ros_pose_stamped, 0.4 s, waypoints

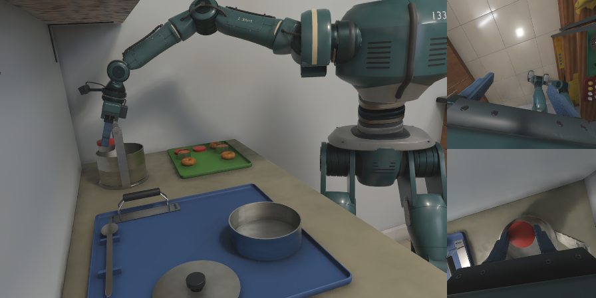R 165 -821 139, 15 -29 -95, -88 -47 1, 51. L 380 374 241, 0 0 -100, 0 -100 0, 110. Base. Camera 1015 -265 388, -93 -21 -30, -20 98 -7
right_pose: {position: {x: 0.1652, y: -0.8206, z: 0.1390}, orientation: {x: 0.845, y: -0.508, z: 0.140, w: 0.088}}
right_gripper: {position: 0.0510}
left_pose: {position: {x: 0.3802, y: 0.3738, z: 0.2411}, orientation: {x: 1.000, y: 0.000, z: 0.000, w: 0.000}}
left_gripper: {position: 0.1100}
base: {forward: 0.0000, left: 0.0000, turn_left: 0.000}

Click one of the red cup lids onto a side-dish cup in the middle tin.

right_pose: {position: {x: 0.1652, y: -0.8209, z: 0.0943}, orientation: {x: 0.845, y: -0.508, z: 0.141, w: 0.092}}
right_gripper: {position: 0.0388}
left_pose: {position: {x: 0.3802, y: 0.3735, z: 0.2412}, orientation: {x: 1.000, y: 0.000, z: 0.000, w: 0.000}}
base: {forward: 0.0001, left: 0.0000, turn_left: 0.000}
